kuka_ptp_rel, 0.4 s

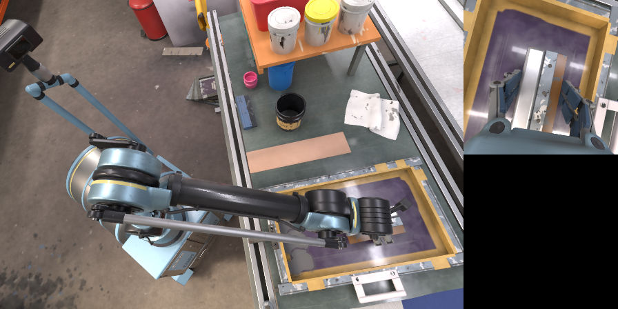R joints -30 22 116 6 68 -17, 915 415 43, 26 27 -93, 72 -69 0, 84. Camera 723 134 893, -35 25 -90, 80 58 -15

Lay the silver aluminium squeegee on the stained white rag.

PTP_REL {A1 -1.33, A2 -2.16, A3 -6.71, A4 -0.78, A5 -0.27, A6 1.39}
GRIP(69.8)
